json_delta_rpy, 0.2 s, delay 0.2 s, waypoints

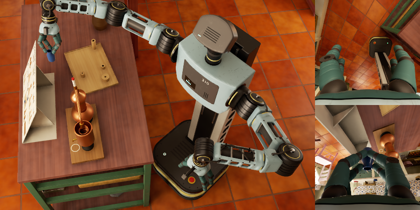R 463 -616 1118, 33 26 -91, -62 79 0, 0, tips 19 -7 131, 19 7 130, -19 19 131, -19 -18 131. L 406 260 1089, 0 0 -100, 0 -100 0, 112, tips 19 66 131, 19 -66 131, -19 -66 131, -19 66 131. Base. Camera 920 500 2445, -39 -36 -85, -72 69 4

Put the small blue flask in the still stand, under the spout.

{"right": {"position": {"x": -0.7, "y": -0.1, "z": -0.1}, "rotation": {"roll": -0.2, "pitch": -0.1, "yaw": 0.0}, "thumb": {"thumb_x": 0.0, "thumb_y": 1.4, "thumb_z": -1.3}, "index": {"index_x": 0.0, "index_y": -4.1, "index_z": -1.0}, "middle": {"middle_x": 0.0, "middle_y": -2.7, "middle_z": -0.5}, "ring": {"ring_x": 0.0, "ring_y": 4.4, "ring_z": -1.9}}, "left": {"position": {"x": -0.5, "y": 0.3, "z": 0.2}, "rotation": {"roll": 0.0, "pitch": -0.1, "yaw": 0.0}}, "base": {"forward": -14.2, "left": 21.8, "turn_left": 13.5}}
